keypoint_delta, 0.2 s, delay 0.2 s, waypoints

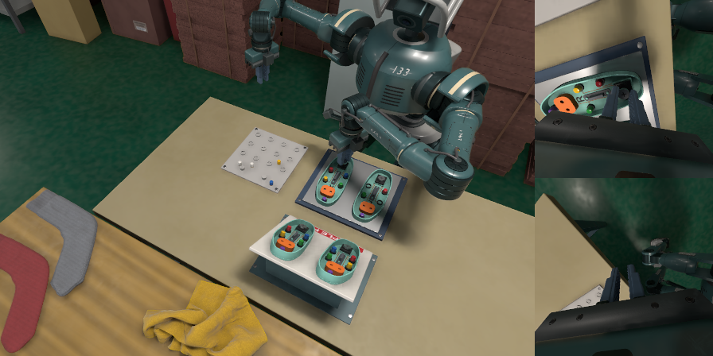R -22 780 1096, 1 100 0, 80 -1 61, 15. L 233 847 769, 1 100 0, 86 -1 51, 18. Base. Camera 897, -1 77 63, 100 1 0

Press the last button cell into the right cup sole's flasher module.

R500500499501500500501500501 L500507501492500495507500503 B500500500
